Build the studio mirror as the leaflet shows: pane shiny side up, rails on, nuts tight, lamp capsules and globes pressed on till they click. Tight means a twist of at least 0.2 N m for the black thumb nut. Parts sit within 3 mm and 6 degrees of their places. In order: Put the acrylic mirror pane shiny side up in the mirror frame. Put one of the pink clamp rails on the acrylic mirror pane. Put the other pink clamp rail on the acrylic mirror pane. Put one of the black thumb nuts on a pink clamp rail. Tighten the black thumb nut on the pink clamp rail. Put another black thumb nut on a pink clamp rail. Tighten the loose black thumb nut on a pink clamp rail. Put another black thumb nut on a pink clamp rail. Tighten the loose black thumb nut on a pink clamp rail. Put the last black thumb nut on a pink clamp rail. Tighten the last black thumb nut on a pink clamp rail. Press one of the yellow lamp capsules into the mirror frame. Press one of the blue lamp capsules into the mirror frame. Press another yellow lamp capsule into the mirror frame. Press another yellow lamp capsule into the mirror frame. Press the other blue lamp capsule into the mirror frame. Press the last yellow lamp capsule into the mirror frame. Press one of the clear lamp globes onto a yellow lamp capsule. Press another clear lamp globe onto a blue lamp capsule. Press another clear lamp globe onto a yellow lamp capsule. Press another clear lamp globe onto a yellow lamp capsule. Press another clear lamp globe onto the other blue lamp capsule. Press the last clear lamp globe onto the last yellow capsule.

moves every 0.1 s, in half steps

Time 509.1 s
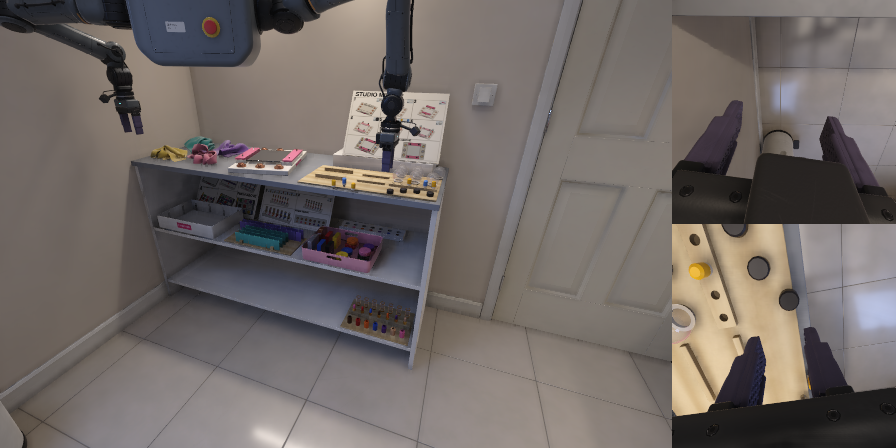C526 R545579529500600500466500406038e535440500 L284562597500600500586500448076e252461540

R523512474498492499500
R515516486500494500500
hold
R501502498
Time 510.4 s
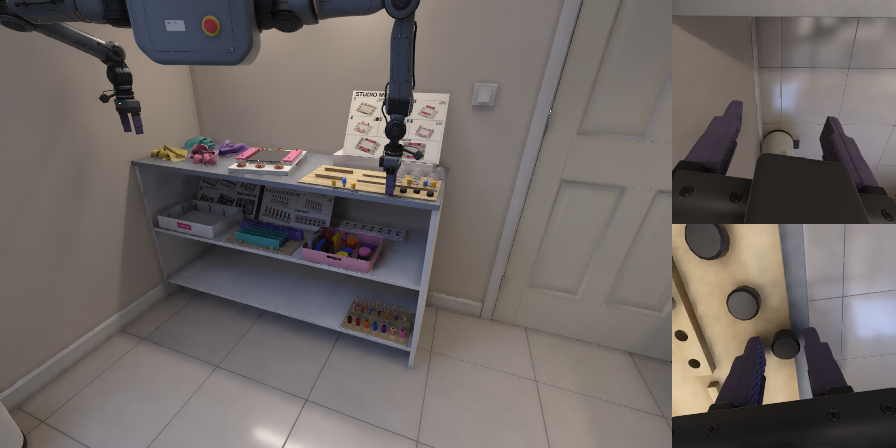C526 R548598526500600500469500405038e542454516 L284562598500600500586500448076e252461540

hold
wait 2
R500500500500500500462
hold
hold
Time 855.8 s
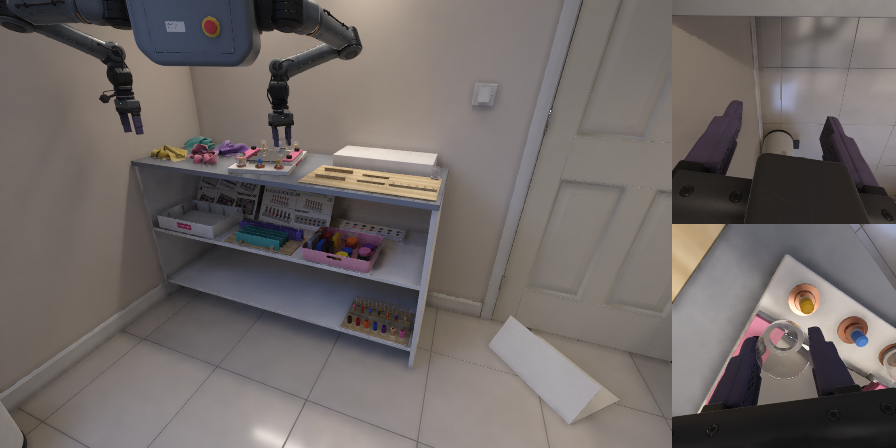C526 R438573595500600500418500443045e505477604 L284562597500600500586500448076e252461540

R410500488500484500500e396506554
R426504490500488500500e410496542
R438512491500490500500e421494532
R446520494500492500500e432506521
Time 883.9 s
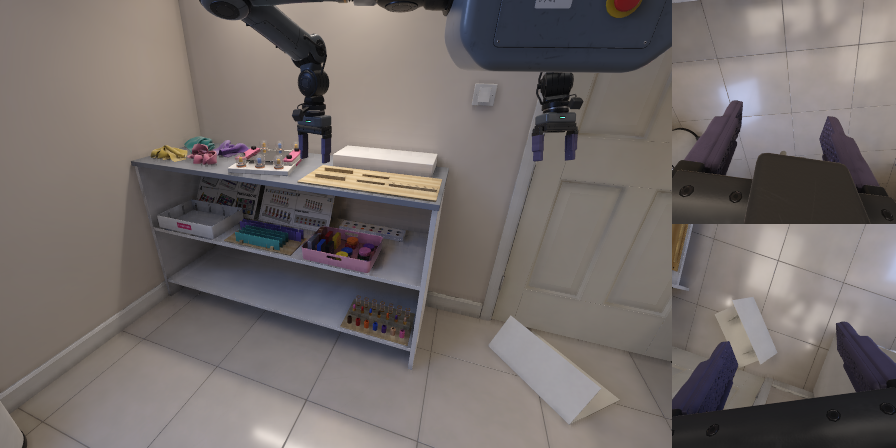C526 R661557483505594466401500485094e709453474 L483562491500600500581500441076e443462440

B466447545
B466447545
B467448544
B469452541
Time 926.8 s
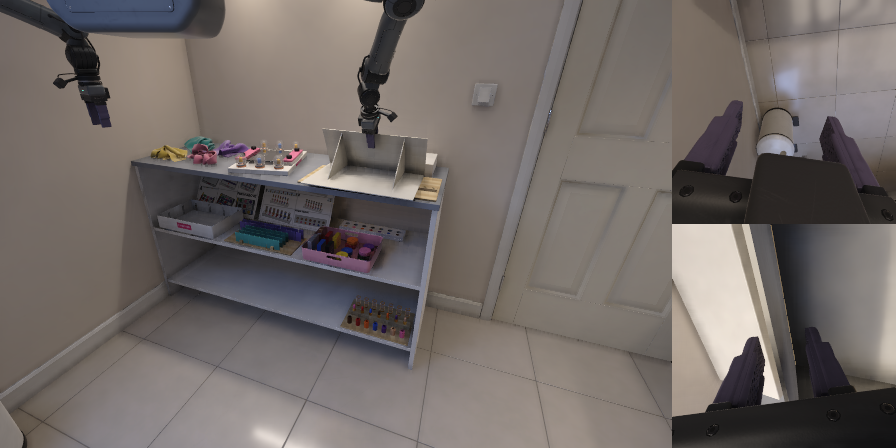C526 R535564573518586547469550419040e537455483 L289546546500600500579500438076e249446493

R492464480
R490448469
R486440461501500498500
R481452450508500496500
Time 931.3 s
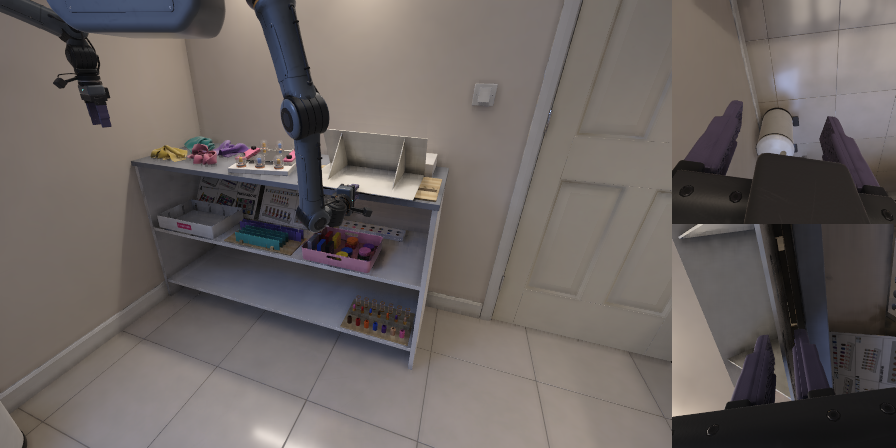C526 R516595524536500593500600500021e479523447 L289546546500600500579500438076e249446493

R515500535
R511500530
R508500523
R505500511
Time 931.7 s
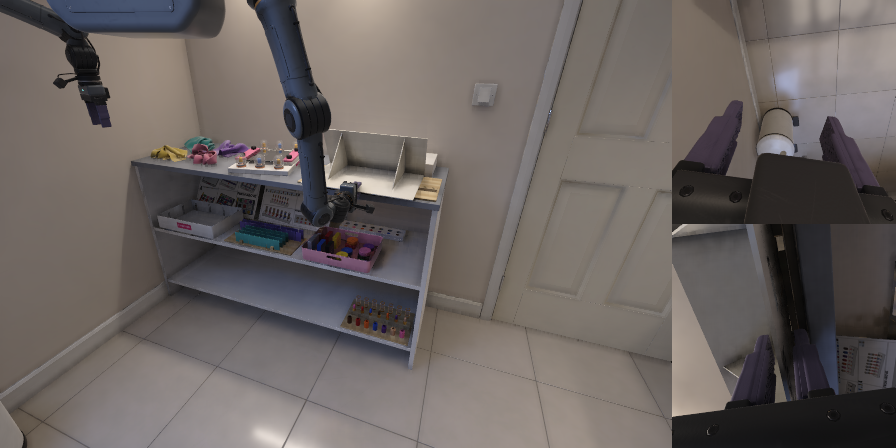C526 R519595530536500593500600500021e480523450 L289546546500600500579500438076e249446493

hold
hold
R500500500500502500479
hold
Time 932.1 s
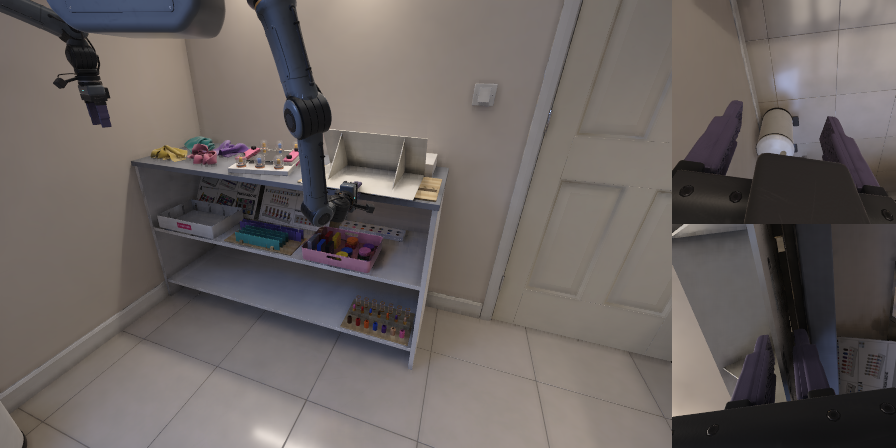C526 R519595530536500593500600500021e480523451 L289546546500600500579500438076e249446493

hold
hold
hold
hold
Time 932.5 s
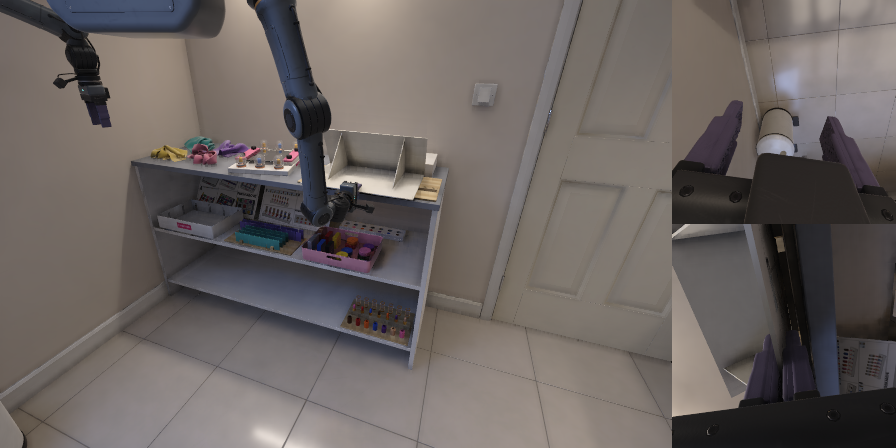C526 R519595530536500593500600500007e480523451 L289546546500600500579500438076e249446493

R502498501
R503484502494500501500
R503468502490500503500
R503458500487498505500
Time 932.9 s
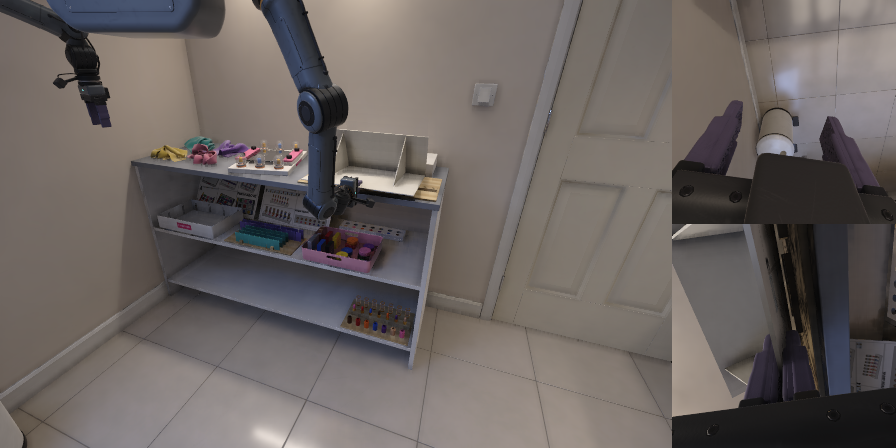C526 R519591530537507592497600494007e489518444 L289546546500600500579500438076e249446493

R500452503487496505500
R499448504488496504500
R501444506489498505500
R503436510485498507500
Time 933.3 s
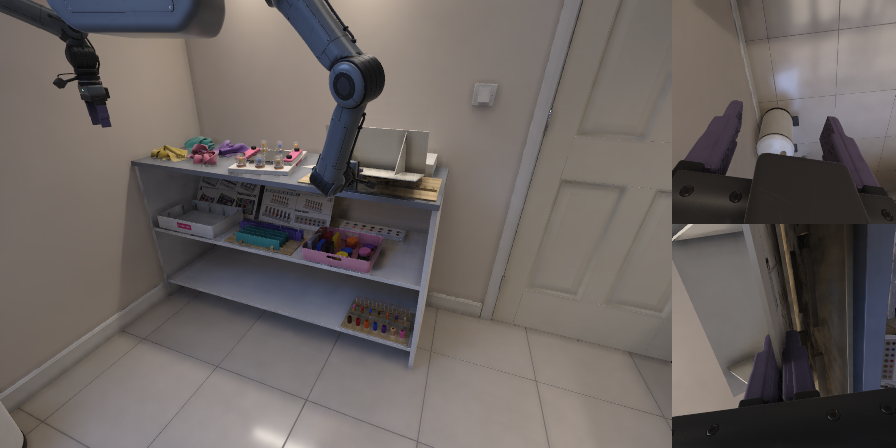C526 R519582531536519591493598482007e508503436 L289546546500600500579500438076e249446493

R507428515481498509500
R508422520479498509500
R507422522479498509500e579398531
R507422525479498509500
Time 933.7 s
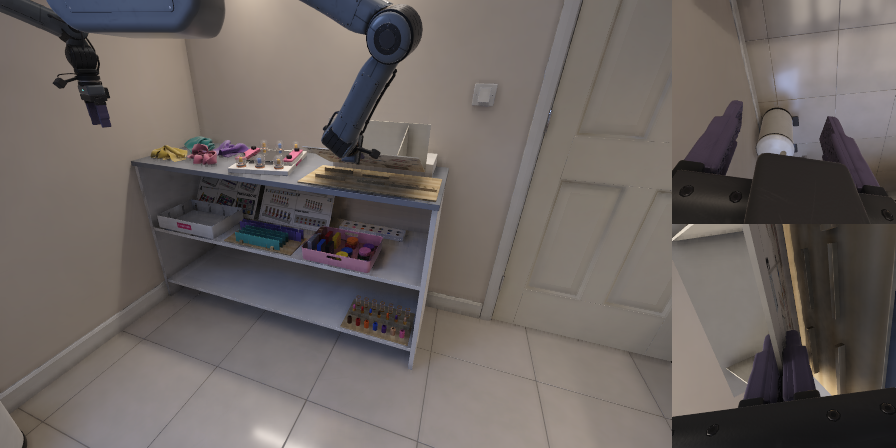C526 R521566534534539586486592464007e527481439 L288546546500600500579500438076e249446493

R512424528479498509500
R511426532476498510500
R510428534476498510500
R509428533478498511500e523334607
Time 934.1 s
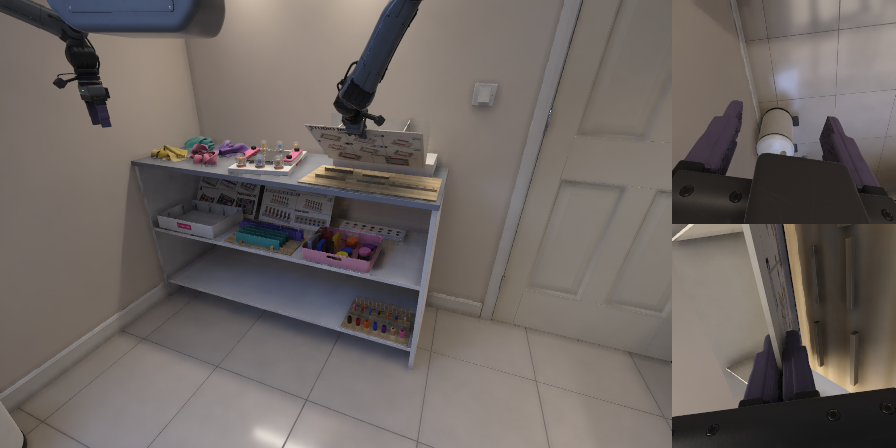C526 R522550540530558576479581446007e539451457 L289546546500600500579500438076e249446493

R510430527478498511500e497334591
R510426514475500512500
R506424502470500511500
R506426499468500511500
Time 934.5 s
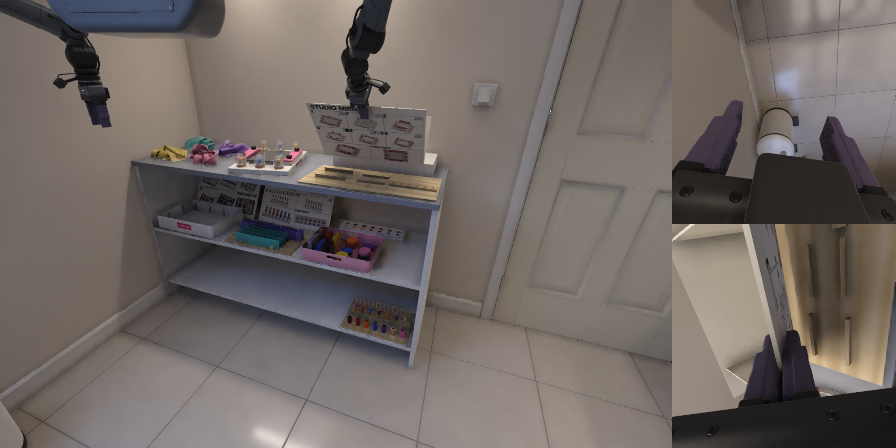C526 R523535543523576561473566429007e534413474 L289546546500600500579500438076e249446493

R506430499469502513500e434376532
R508440503469502513500e441410525
R507452507466500513500e466450503
R508460510468502511500e491484489
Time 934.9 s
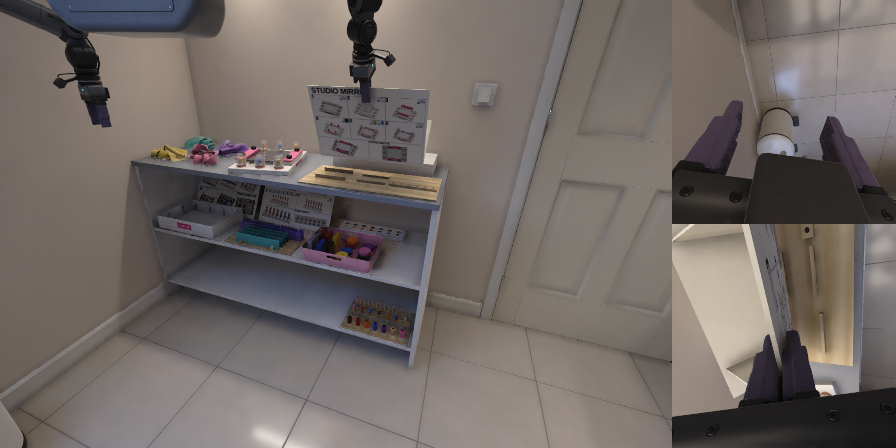C526 R524522543515591539468541415007e522393479 L289546546500600500579500438076e249446493

R508466513469502513500e496496499
R508474516471502514500e490496525
R510480514469502513500e492502536
R508486513473500510500e500514534
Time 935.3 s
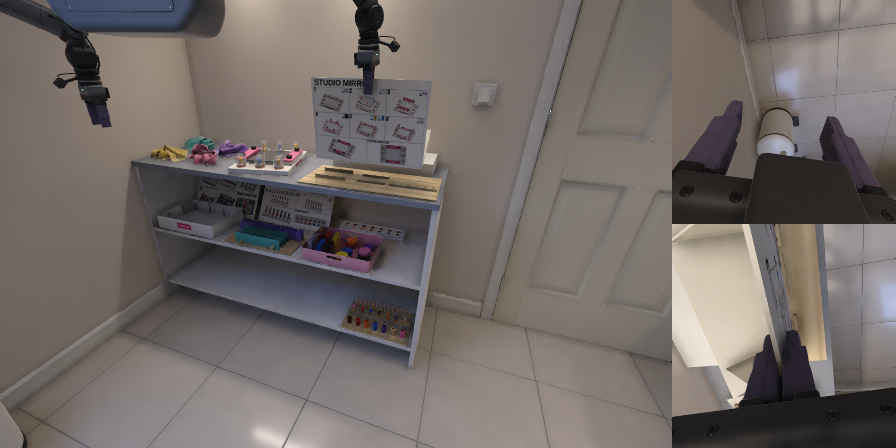C526 R525516545505599510465511407007e520392484 L289546546500600500579500438076e249446493

R506490512479500509500e501514530
R503492510487502505500e498510523
R501496508493502503500e501510513
R500498503496500502500
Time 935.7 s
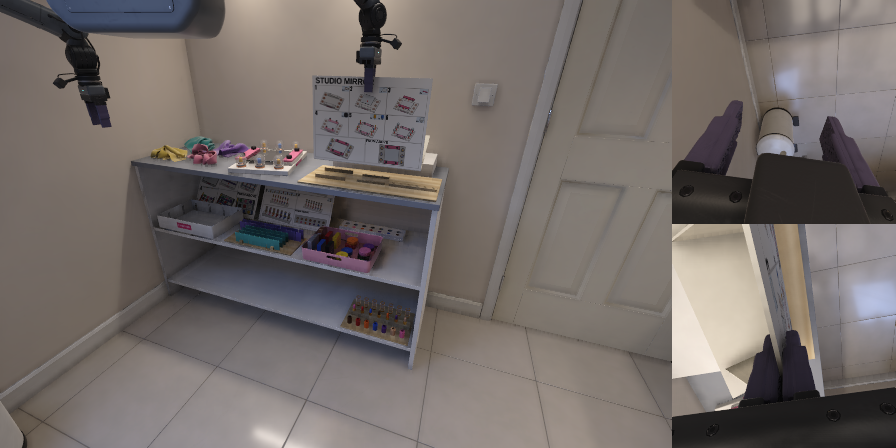C526 R525515547501600500464501407007e520395490 L288546546500600500579500438076e249446493

hold
hold
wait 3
R503498500
hold
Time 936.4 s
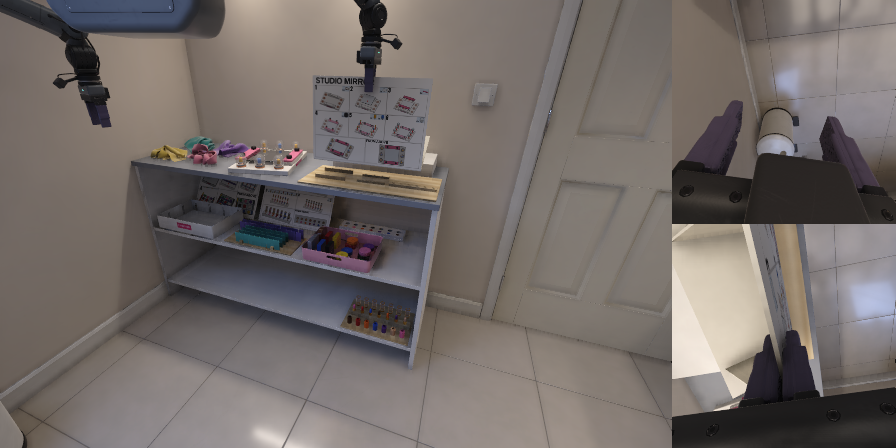C526 R526515547500600500464500407007e520395490 L288546546500600500579500438076e249446493

hold
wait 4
B503499500
B513496500
B526493500
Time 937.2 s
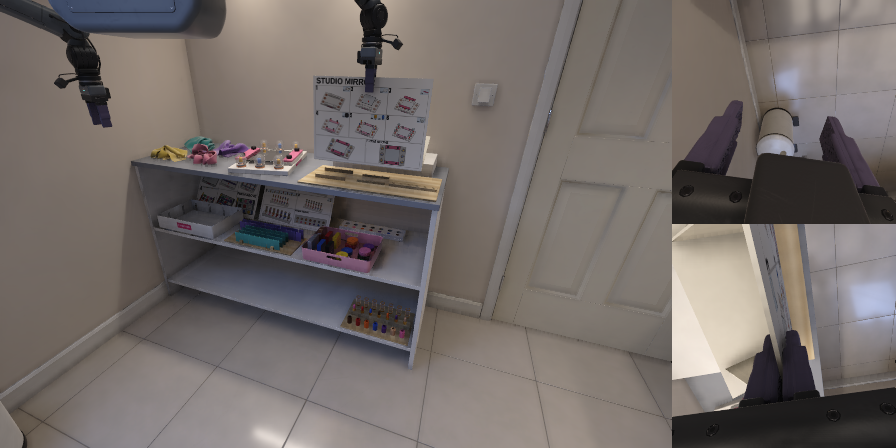C526 R526516548500600499464499407007e521395492 L289546547500600500579500438076e250446495

R501496506503500500500 B539490500
B548487500
B555485500
B557484500
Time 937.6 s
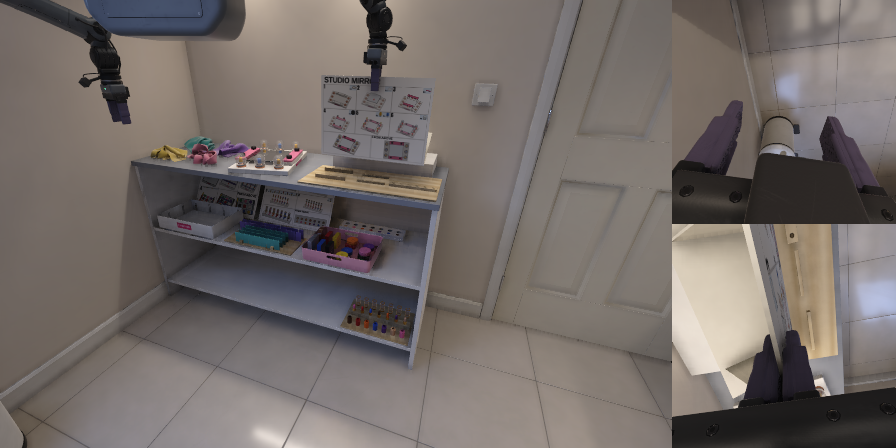C526 R534516568500600500464500407007e529395511 L297546568500600500579500438076e257446514

B556485499
B551486499
B543488500
B532491500
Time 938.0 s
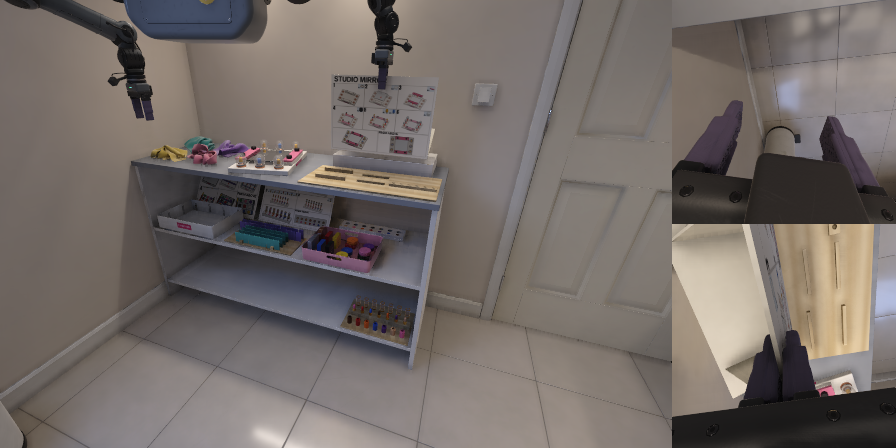C526 R542515588500600500464500407007e537395533 L305546588500600500579500438076e266446537

B519495500
R500500497
hold
hold
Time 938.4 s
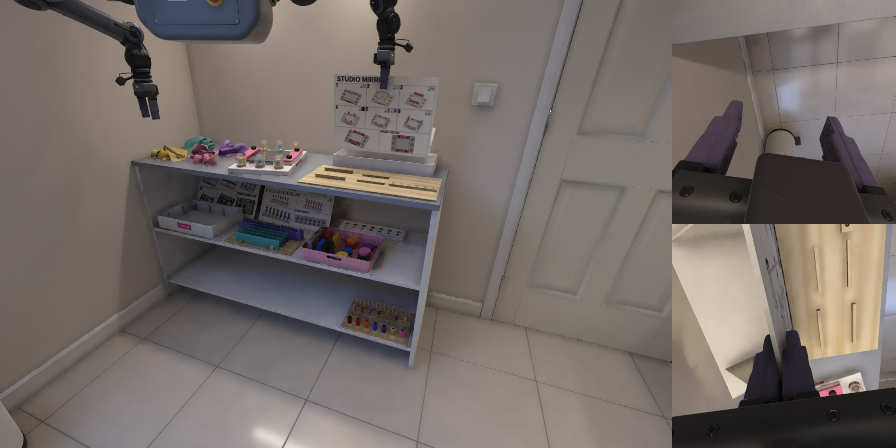C526 R545516595500600500464500407007e539395537 L307546595500600500579500438076e268446541

hold
hold
R507504515496500502500
R515508530489500505500e497524547
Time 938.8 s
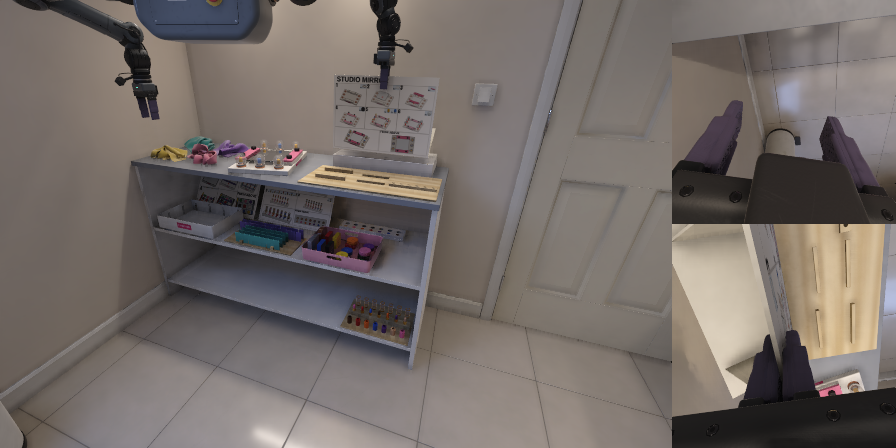C526 R545516595500600500464500407007e539396539 L307546594500600500579500438076e268446541

R518510540488500504500e496534558
R517512541488500504500e489532561
R515512538490500503500e490534556
R514512532492500501500e493534544
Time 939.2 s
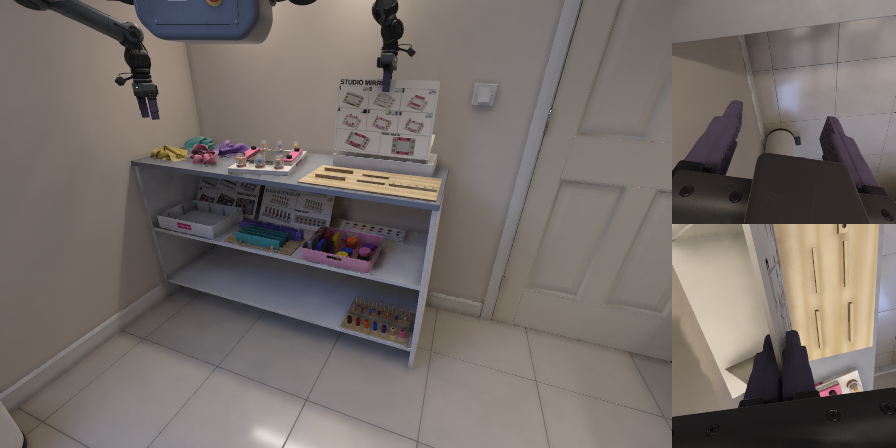C526 R549519604495599488464487408007e537403552 L307546595500600500579500438076e268446541

R511510522493500503500e492526536
R507510517495500504500e490520532
R508510516496500502500e489518529
R506510516496500499500e488520531
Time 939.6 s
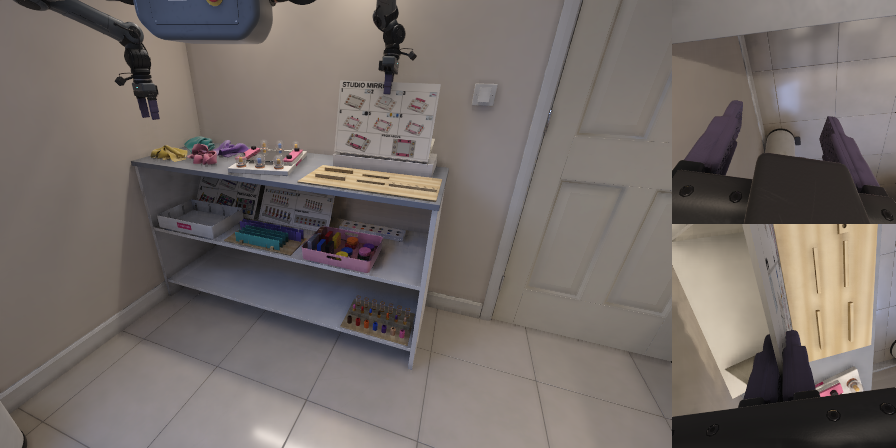C526 R551522609493598483465481408007e534408559 L307546595500600500579500438076e268446541

R507510515494500501500
R505510513496500502500
R503506510
hold
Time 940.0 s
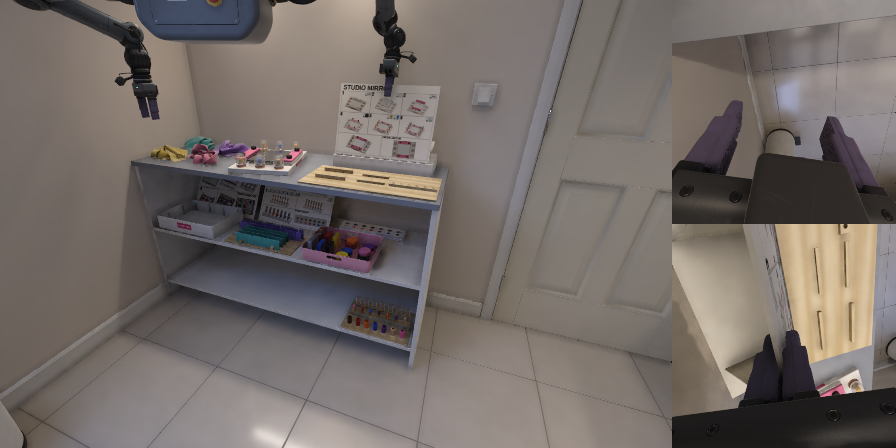C526 R552524611492598480465478409007e532412564 L307546595500600500579500438076e268446541

hold
hold
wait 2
R500500500499500502540
R500500500499500502540
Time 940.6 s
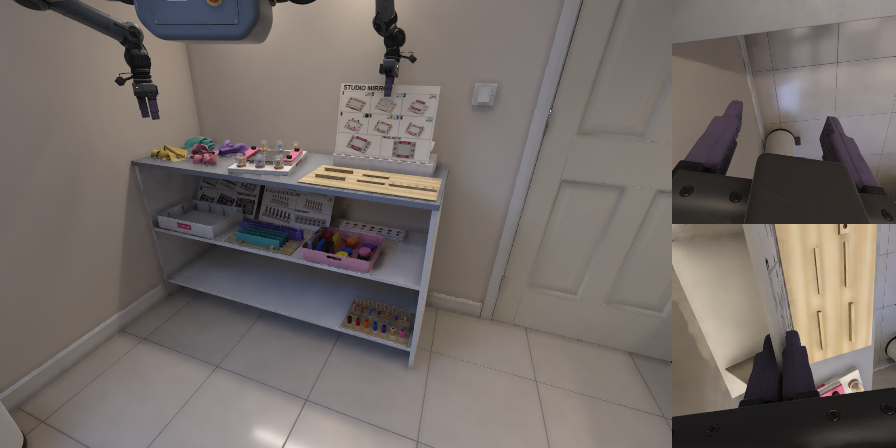C526 R552524611492597479465477409007e532412565 L307546595500600500579500438076e268446541

R500500500500500500540
R501500498500500500540
R500500500500500500540
R500500500500500500540
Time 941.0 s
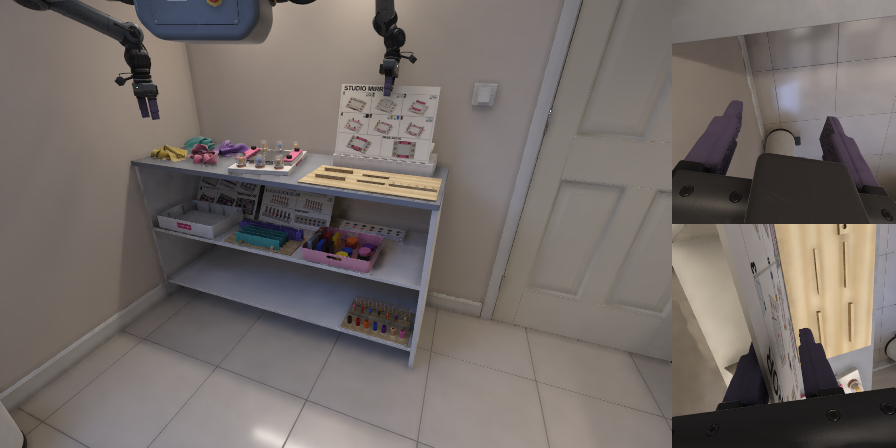C526 R552524611492597479465477409037e532412565 L307546595500600500579500438076e268446541

R500500500500500500540
R500500500500500500540
R500498500500500500540
R500498500500500500534
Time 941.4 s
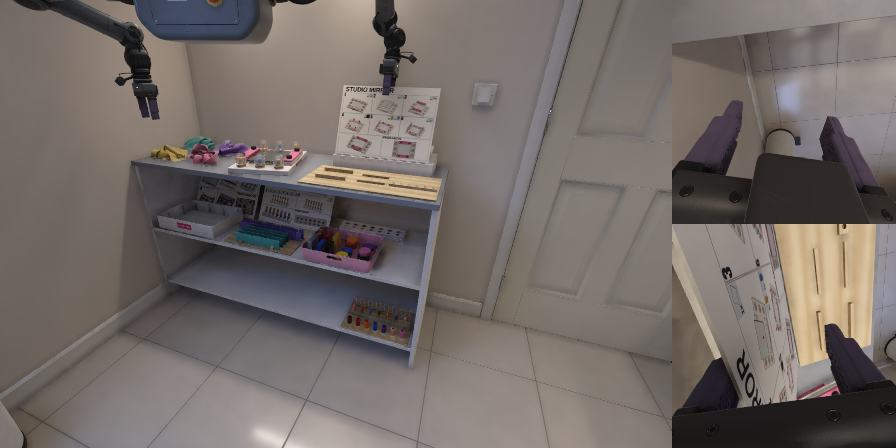C526 R552524611492597479465477409081e532412565 L307546595500600500579500438076e268446541

hold
hold
R502504504503500500500
R507508515508500499500
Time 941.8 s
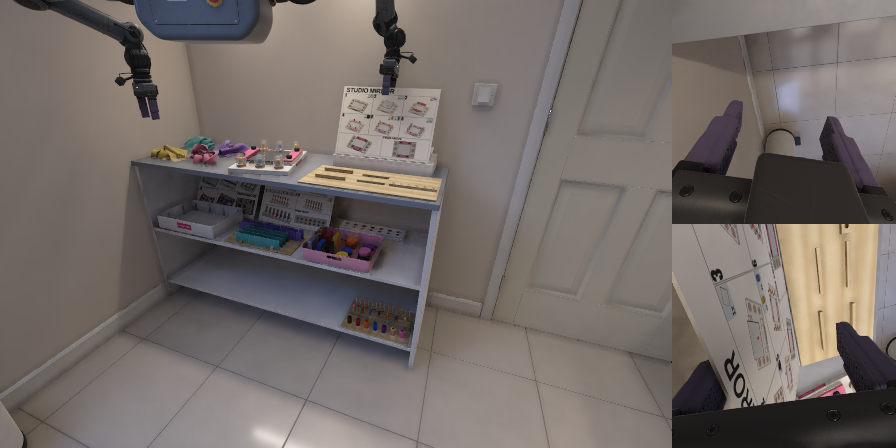C526 R552525612492598480465479409094e532412565 L307546595500600500579500438076e268446541

R509512521511500495500
R510514524512500494500
R509516526512500496500
R510516527512500496500
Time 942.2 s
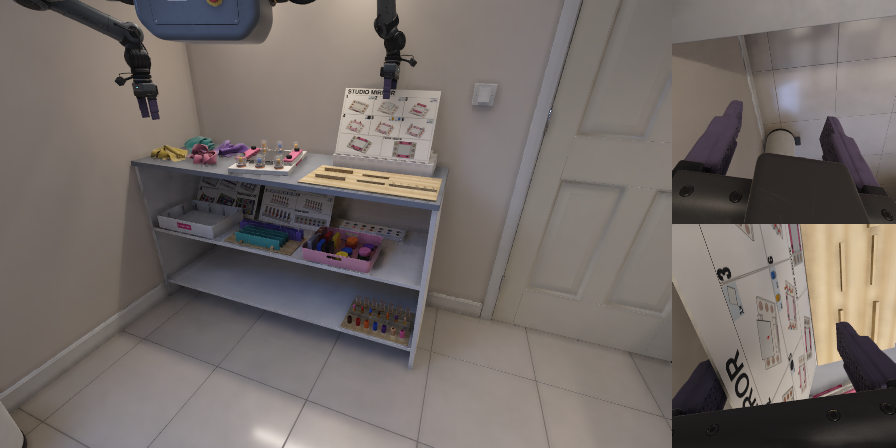C526 R554528618495599489464488407094e534414564 L307546595500600500579500438076e268446541

R510516527513500495500
R512514525513500495500
R510512524511500495500
R508510520510500497500
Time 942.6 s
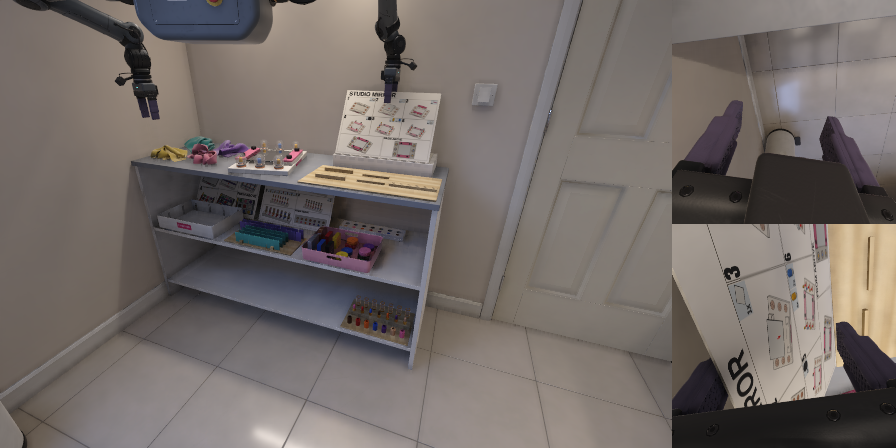C526 R556531623499600498464497407094e535417564 L307546595500600500579500438076e268446541

R505508513507498497500
R502504504
R499488502
R500468500
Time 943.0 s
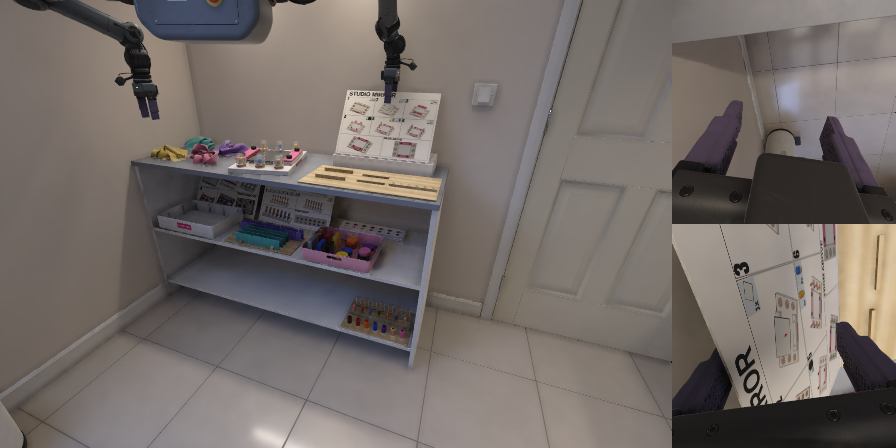C526 R557531624500600500464500407094e535417564 L307546595500600500579500438076e268446541

R502452501
R500440500
R498440496
R495448489
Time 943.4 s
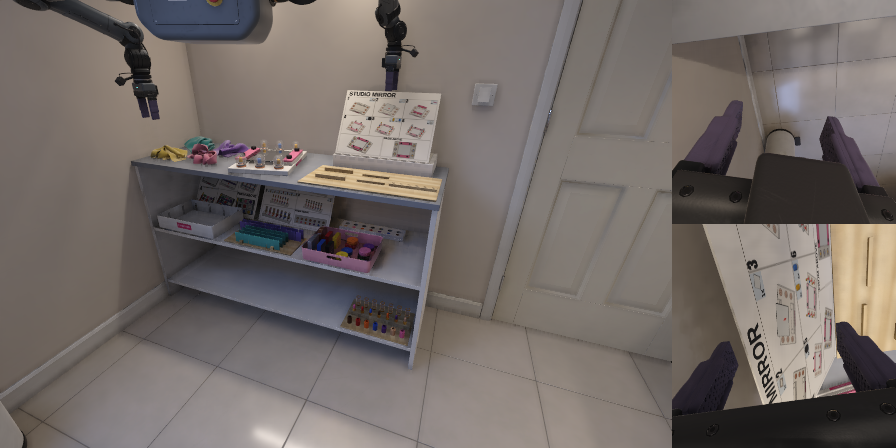C526 R557519624500600500464500407094e535410560 L307546595500600500579500438076e268446541

R490464476
R482482456
R472494432
R464496411
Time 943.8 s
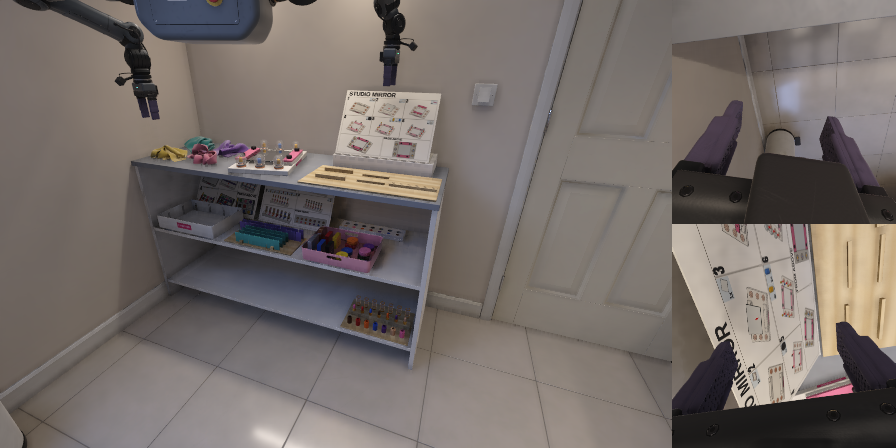C526 R552513612500600500464500407094e538403550 L307546595500600500579500438076e268446541

R461494402
R459494398e526482408
R462494405e520486416
R469496419e515492427
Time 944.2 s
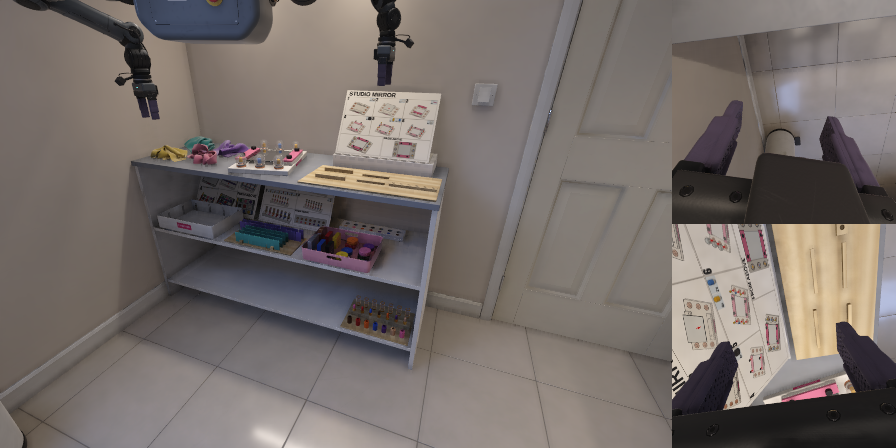C526 R545512593500600500464500407094e544400530 L307546595500600500579500438076e268446541

R477498439e508496447
R483498459
R491498479
hold
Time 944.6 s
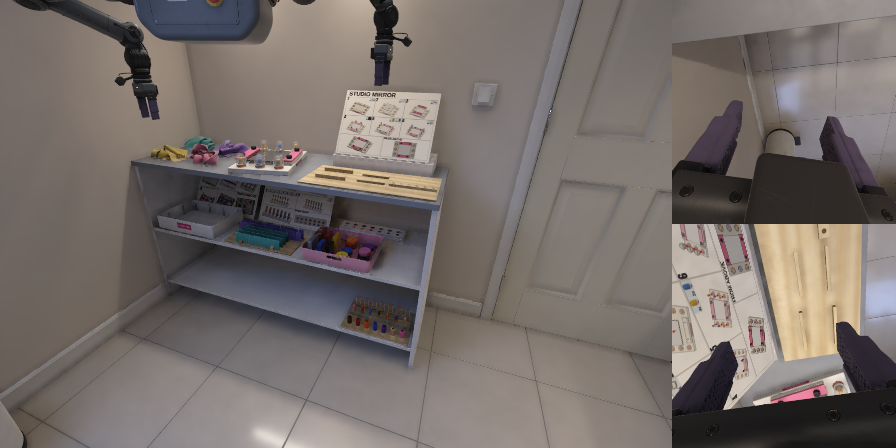C526 R541511583500600500464500407094e546399521 L307546595500600500579500438076e268446541

R500500497
hold
R500500500
hold
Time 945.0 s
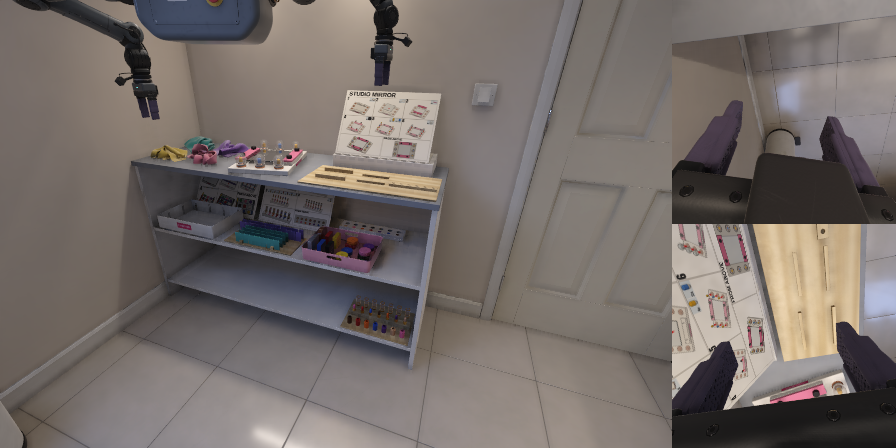C526 R541512583500600500464500407094e546399521 L307546595500600500579500438076e268446541

hold
hold
hold
hold
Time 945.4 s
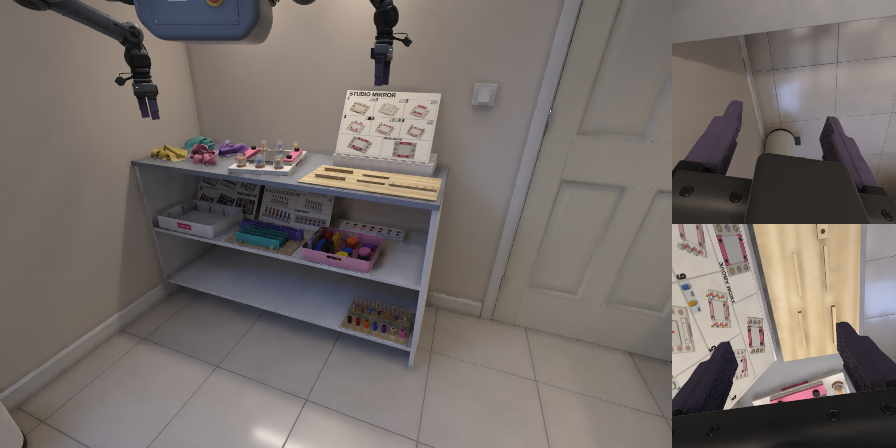C526 R541511583500600500464500407094e546399521 L307546595500600500579500438076e268446541

done
